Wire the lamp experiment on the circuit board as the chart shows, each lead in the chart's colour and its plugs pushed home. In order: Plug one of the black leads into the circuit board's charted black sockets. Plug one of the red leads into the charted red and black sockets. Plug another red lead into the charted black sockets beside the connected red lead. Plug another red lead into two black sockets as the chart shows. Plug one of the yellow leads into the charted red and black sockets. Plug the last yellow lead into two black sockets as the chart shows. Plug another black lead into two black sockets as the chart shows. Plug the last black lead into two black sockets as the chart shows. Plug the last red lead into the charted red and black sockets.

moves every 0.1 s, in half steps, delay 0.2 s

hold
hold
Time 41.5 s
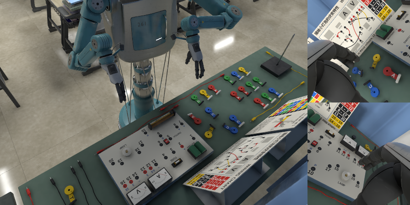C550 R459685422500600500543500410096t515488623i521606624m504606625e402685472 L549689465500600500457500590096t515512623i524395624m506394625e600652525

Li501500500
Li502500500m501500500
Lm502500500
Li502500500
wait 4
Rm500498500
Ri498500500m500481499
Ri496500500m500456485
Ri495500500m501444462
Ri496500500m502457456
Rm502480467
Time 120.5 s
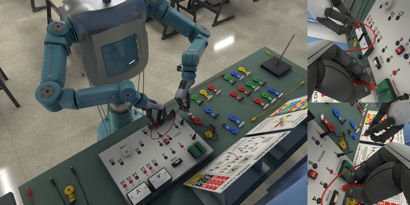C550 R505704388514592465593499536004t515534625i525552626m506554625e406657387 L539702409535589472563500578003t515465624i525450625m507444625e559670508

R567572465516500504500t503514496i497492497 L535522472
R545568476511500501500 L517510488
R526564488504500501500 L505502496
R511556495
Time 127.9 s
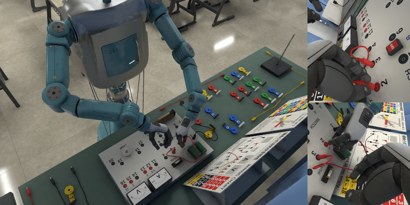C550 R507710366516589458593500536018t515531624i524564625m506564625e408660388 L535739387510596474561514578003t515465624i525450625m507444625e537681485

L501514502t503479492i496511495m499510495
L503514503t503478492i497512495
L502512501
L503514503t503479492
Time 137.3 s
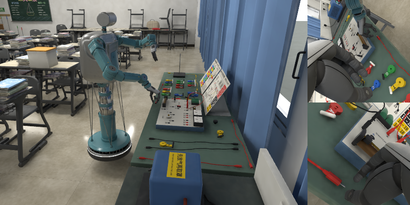C523 R504678685500600500598500482009t515529624i515564625m506543574e420608652 L507612787534594498505500600018t515470624i524436625m507437625e460589869

R507516529
R506516523
R501514514
R500512504
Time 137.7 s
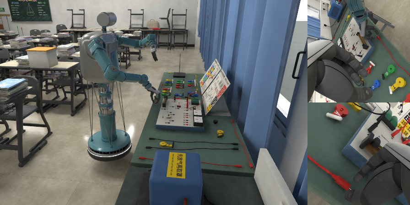C523 R505681690500600500598500482009t515529624i515564625m506543574e422610655 L507612787534594498505500600018t515470624i524436625m507437625e460589869

R500510500
hold
R500502500
hold
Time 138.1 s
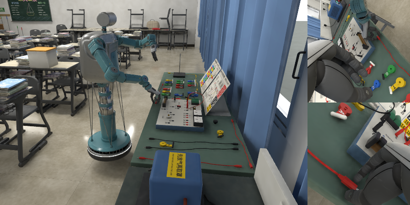C523 R505683691500600500598500482009t515529624i515564625m506543574e423611657 L507612787534594498505500600018t515470624i524436625m507437625e460589869

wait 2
R500502500t500506500i501496500
R500506500
R500508500t500506500i501496500
R500512500500498500500t500505500i500495500
Rt500506499
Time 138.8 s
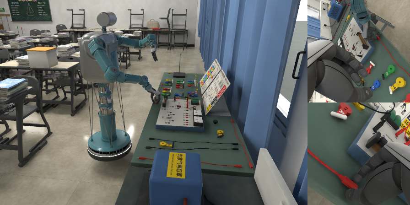C523 R505684691500600500598500482005t515533625i516562625m506543574e423612657 L507612787534594498505500600018t515470624i524436625m507437625e460589869

R499516497t501507499i500495500
Rt501505498i500498499
Rt502508498i501495498m500500498
Rm500500497
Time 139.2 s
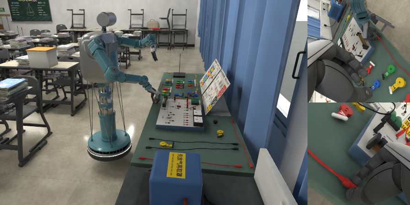C523 R505683691500600501598500483003t514533625i516558626m506543574e423612657 L507612787534594498505500600018t515470624i524436625m507437625e460589869

hold
Rt501509498m500500497
hold
Rm500500497 L502502496t500503500i500497500m500496500
R499510497 L503506486500500504500
R499504497m500500497 L504512471502500510500
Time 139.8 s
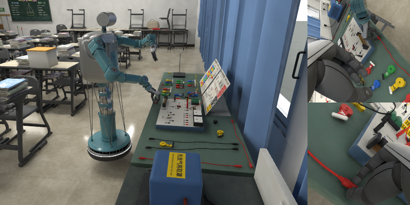C523 R505684691500600501599500483002t514534625i516557625m506544571e423612657 L507612787534594498505500600018t515470624i524436625m507437625e460589869

R499490497 L506520442502500517500
R499472497 L505530419503500524500
R501450498 L504538400505500530500
R500438500e502470479 L506542392504500531500
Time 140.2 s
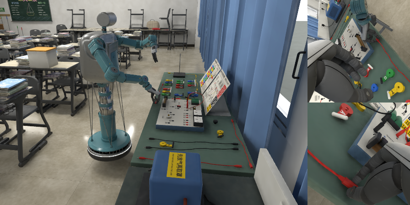C523 R505683691499600500598501483001t514535625i516558625m506544568e423611657 L508614780527596499505500600024t515473624i524434625m507433625e464590862

R501432503503502499500 L505544389503500533500
R500432509509506500500 L505544389503500533500
R498444517521510500500 L506540396505502530500
R497462528532516499500 L506536408504500527500
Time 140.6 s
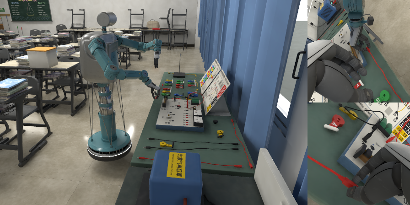C523 R505670691501600501598500482001t514536625i516559625m506544567e423606653 L508623758503600501506499600025t515473624i524433625m507433625e472592838

R494480537543522500500 L504526434501500519500
R493488546550524500500 L501518460499500511500
R494492549553526499500 L502508483
R494494549553528499500e477520501 L500502496500500500500
